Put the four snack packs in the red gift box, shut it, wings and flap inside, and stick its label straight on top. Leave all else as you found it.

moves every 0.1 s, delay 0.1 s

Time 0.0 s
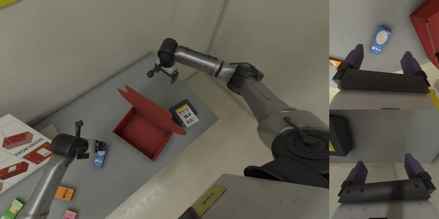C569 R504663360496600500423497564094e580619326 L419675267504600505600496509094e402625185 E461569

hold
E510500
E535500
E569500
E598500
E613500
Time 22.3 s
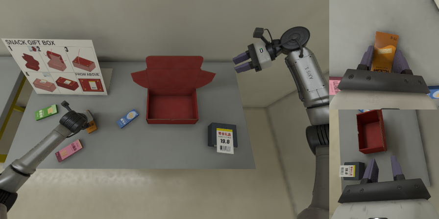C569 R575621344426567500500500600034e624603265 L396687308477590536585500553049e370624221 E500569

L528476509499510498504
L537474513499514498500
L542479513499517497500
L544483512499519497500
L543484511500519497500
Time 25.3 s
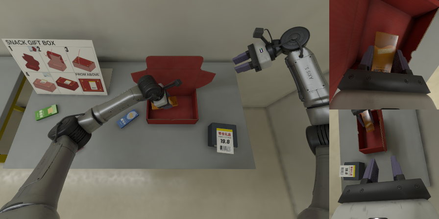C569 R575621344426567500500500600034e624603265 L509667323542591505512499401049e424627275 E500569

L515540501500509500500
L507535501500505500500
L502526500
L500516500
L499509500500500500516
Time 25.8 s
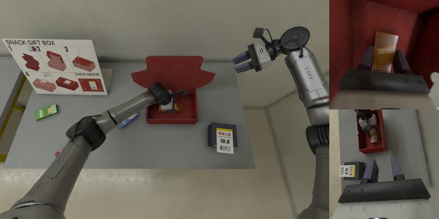C569 R575621344426567500500500600034e624603265 L515684323542591500500500400049e432631274 E500569

hold
hold
hold
hold
hold
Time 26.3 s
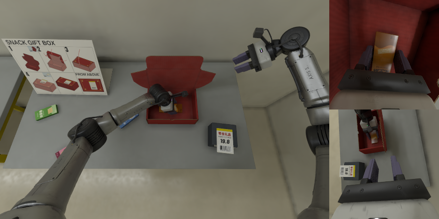C569 R575621344426567500500500600034e624603265 L515686323542591500499500400064e432631274 E500569

hold
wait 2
L496483501500499499500
L490466501500496498507
L479460502500493497500
L469462500500491495500e463496493
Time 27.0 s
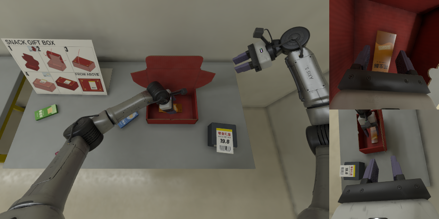C569 R575621344426567500500500600034e624603265 L510674324545589502505500400065e424628274 E500569

L462467498500488494500
L458473495500487494500
L454480493501486493500
L452487490502485493500
L452495486501485494500
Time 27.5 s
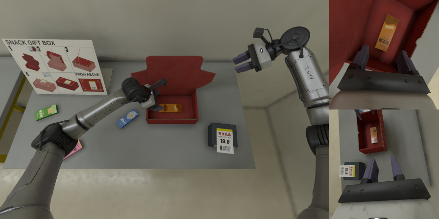C569 R575621344426567500500500600034e624603265 L489661321552584515527500404072e399627262 E500569

L452501483501486495500
L453506482502486496500
L453510481501486497500
L454513480501487498500
L455514481502487498500
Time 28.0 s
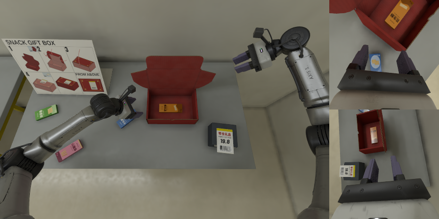C569 R575621344426567500500500600034e624603265 L463663312552579531553499415072e377624240 E500569

L461513484502489499500
L468511487501491499500
L482506493
L494502498500498500500
hold
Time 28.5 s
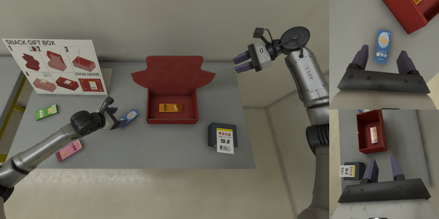C569 R575621344426567500500500600034e624603265 L447668305548578541565500424072e369620228 E500569

hold
L507509506
L514520512
L517525514
L514527512
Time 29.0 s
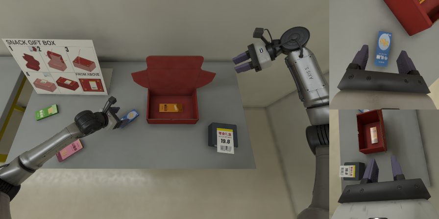C569 R575621344426567500500500600034e624603265 L451674308548578541565500424072e375626231 E500569

L508526507
L504523503500501500467
L501515501
L500507500
L500502500
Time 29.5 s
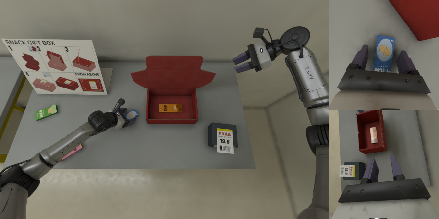C569 R575621344426567500500500600034e624603265 L454685311548578541565500424068e380631232 E500569

L500501500
hold
hold
hold
L500500500500499500493
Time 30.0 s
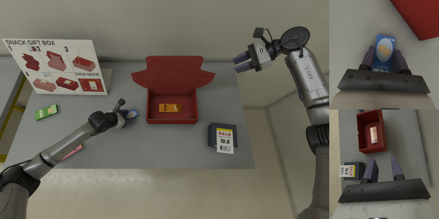C569 R575621344426567500500500600034e624603265 L454685311548578541565500424045e380631232 E500569

L500500500500499500504
hold
hold
L502483501501501501500
L504465503501502501500
L509456508502504501500
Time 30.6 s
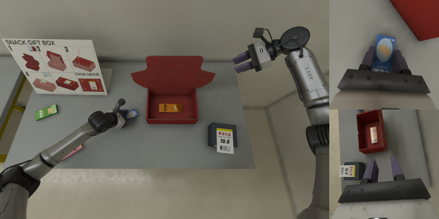C569 R575621344426567500500500600034e624603265 L455680311548578541565501424045e378629233 E500569

L517454512503507501500
L528459514502511501500
L536466515502513501500
L543475515501515501500
L548485513500516501500
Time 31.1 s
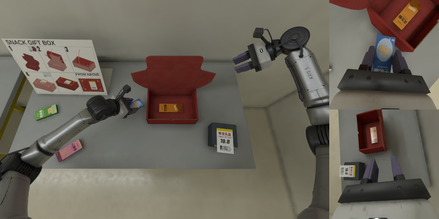C569 R575621344426567500500500600034e624603265 L468659318553577535550505413045e385627249 E500569

L551493512500516500500
L552500510499517500500
L552506507498517500500
L550512505498516500500
L547520503498515500500
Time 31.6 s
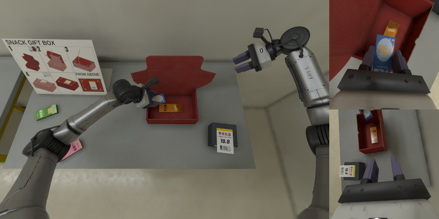C569 R575621344426567500500500600034e624603265 L500659324561578513517503401045e408629267 E500569

L542527501498513500500
L532533501499509499500
L522535500499506499500
L511532500499504500500
L504525500
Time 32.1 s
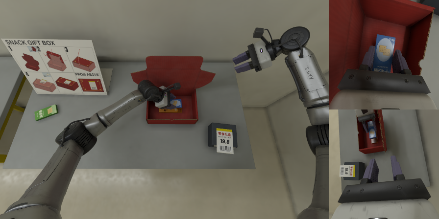C569 R575621344426567500500500600034e624603265 L515675324563578500500500400045e426633271 E500569

L500516500
L499509500500500500516
hold
hold
L500499500
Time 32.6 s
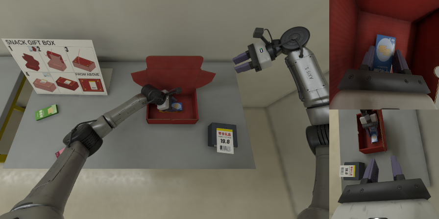C569 R575621344426567500500500600034e624603265 L516681324563578499499500400049e427634270 E500569

hold
hold
hold
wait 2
L496483500499498499500
L491466500497496498517
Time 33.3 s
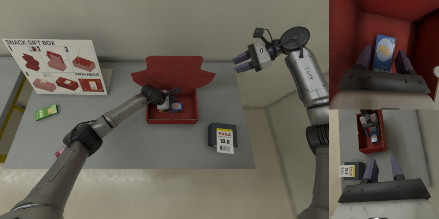C569 R575621344426567500500500600034e624603265 L516680324563578499499499400061e426633270 E500569

L479460501495493496500
L469463501492491494500
L462470500490489492500
L458477499490489491500
L454483499490489491500
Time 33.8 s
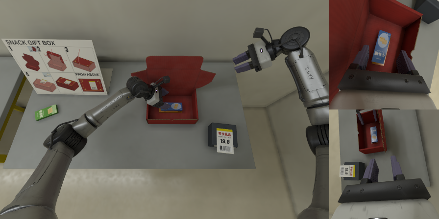C569 R575621344426567500500500600034e624603265 L498660324572569501517484403078e408630266 E500569

L451486498491489490500
L450489497493489490500
L450490496494490491500
L450491495495490491500
L450493494496490491500
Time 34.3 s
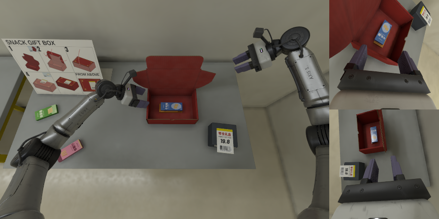C569 R575621344426567500500500600034e624603265 L473654323581558507530468410078e387628251 E500569

L450494492498491492500
L450494490499491493500
L451493489500492495500
L451494487501492496500
L451495485502492497500
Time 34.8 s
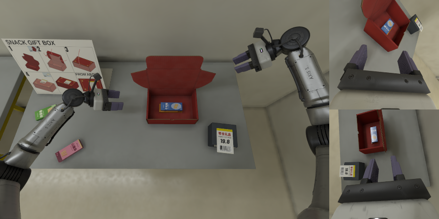C569 R575621344426567500500500600034e624603265 L446650318586547521541462417078e371622232 E500569

L452497483503493498500
L453498481503494500500e481483464
L453499479504494502500e481479464
L455502476505495504500
L457505473506496506500
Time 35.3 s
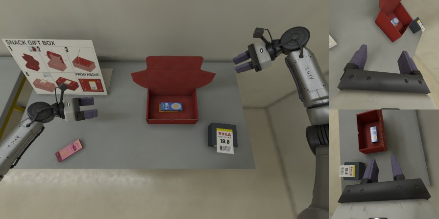C569 R575621344426567500500500600034e624603265 L417649306581546536552468421078e360610212 E500569

L460509470505498509500
L462514468504499511500
L465518466503500513500
L467520463502501514500
L469521461500502514500e499485471
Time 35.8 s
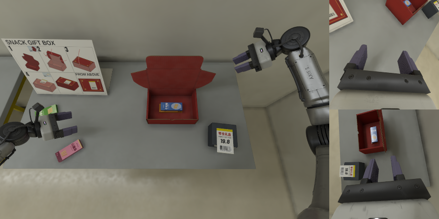C569 R575621344426567500500500600034e624603265 L398655290571558541558485420078e354594195 E500569

L470522461499502514500e503493469
L470522460498502514500e509505464
L470520460496502514500e515515460
L474516464496501513500e517518463
L479512471496500510500e516516471
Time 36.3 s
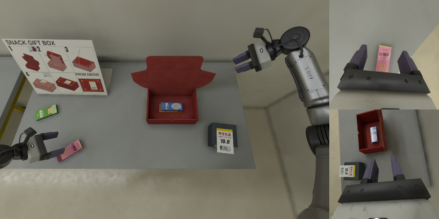C569 R575621344426567500500500600034e624603265 L381666268555575537557498418078e359597176 E500569

L488507484497500505500e510510484
L496503495499500502500
hold
hold
hold
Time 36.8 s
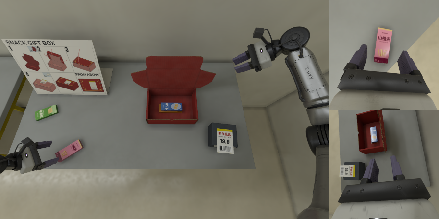C569 R575621344426567500500500600034e624603265 L377668263549580535557500418078e362600171 E500569

hold
L508510505e505516503
L515521511e507525509
L518526513
L514526511
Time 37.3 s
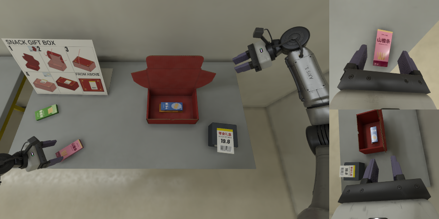C569 R575621344426567500500500600034e624603265 L381674266550580534557500418078e364607175 E500569

L508526507
L504523503500500500467
L502515501
L501507500
hold
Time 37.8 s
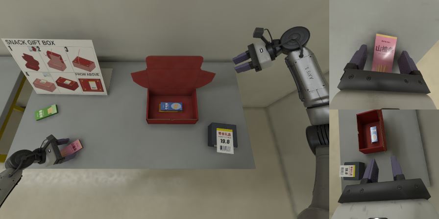C569 R575621344426567500500500600034e624603265 L385685268550580534557500418078e366613179 E500569

L499501500
hold
hold
hold
hold
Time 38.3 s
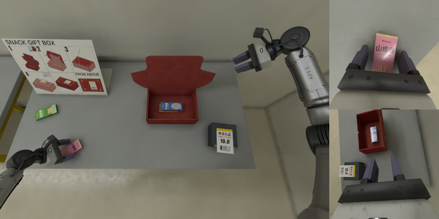C569 R575621344426567500500500600034e624603265 L384686268550580534557500418064e366613179 E500569

hold
hold
L514491510500503498500
L529482520500505496493
L539480527501506495504
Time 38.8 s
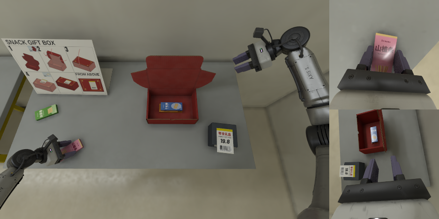C569 R575621344426567500500500600034e624603265 L389683271552579533555499416051e365613183 E500569

L543483528501506494500
L546485527500507495500
L546486526500507495500
L547486526500507495500e511522531
L547487526500507496500e515524532
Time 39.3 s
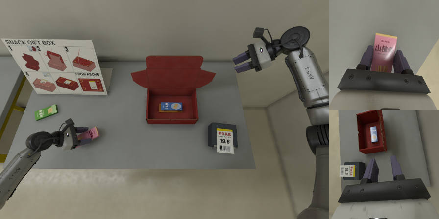C569 R575621344426567500500500600034e624603265 L413674286563573526543494410051e367622199 E500569

L547488525500506497500e516522534
L547487525500507498500e518522536
L547487524500507499500e521521537
L547487524500506499500
L548487523500506499500
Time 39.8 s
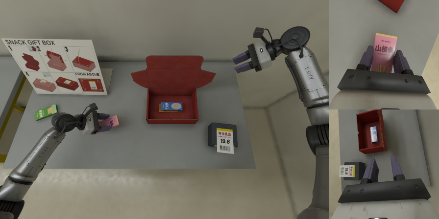C569 R575621344426567500500500600034e624603265 L439668300569571517531492405051e378633218 E500569

L548487522501507500500
L548488521501507501500
L548488521501506502500
L549489520501506502500e535509538
L549490518502506503500e537507536
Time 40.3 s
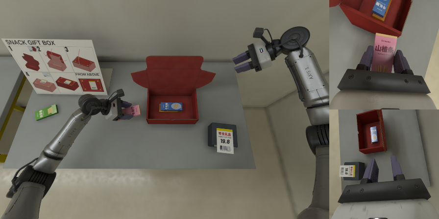C569 R575621344426567500500500600034e624603265 L466661312569572509519494402051e394640240 E500569

L550492517502506503500
L551494516502506504500
L552497514502506504500
L552501513502506504500
L550509511502505504500
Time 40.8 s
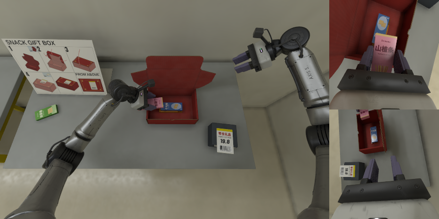C569 R575621344426567500500500600034e624603265 L494658320565576503507498400051e416640259 E500569

L547517509501505504500e542500517
L538527506501504503500
L527533504501502502500
L514532502501501501500
L505526501
